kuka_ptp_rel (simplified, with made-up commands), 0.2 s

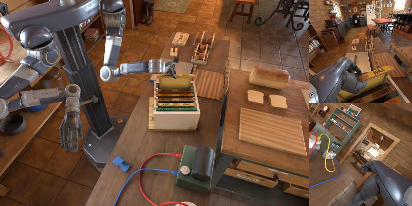R joints 75 71 -130 131 -19 -102 109, 409 -339 292, 44 -37 -82, 63 -52 57, 96, tips 15 -12 123, 21 106 124, 4 106 125, -13 107 122, -28 104 102. L joints -55 41 67 97 -87 -95 108, 434 326 263, 34 36 -87, 66 -75 -5, 7, tips 16 -32 124, 16 -61 126, 6 -45 63, -10 -43 56, -22 -42 51. Torso joints 703. Base. Camera 961 -433 1065, -44 48 -76, 74 67 -1

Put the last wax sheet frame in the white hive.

R: PTP_REL {A1 0.01, A2 0.08, A3 0.18, A4 0.14, A5 0.14, A6 -0.04, A7 -0.12}
L: PTP_REL {A1 -1.84, A2 -3.68, A3 3.07, A4 -3.17, A5 3.47, A6 1.87, A7 5.44}
L: GRIP(0.0)
SET_torso({t1 -1.0})
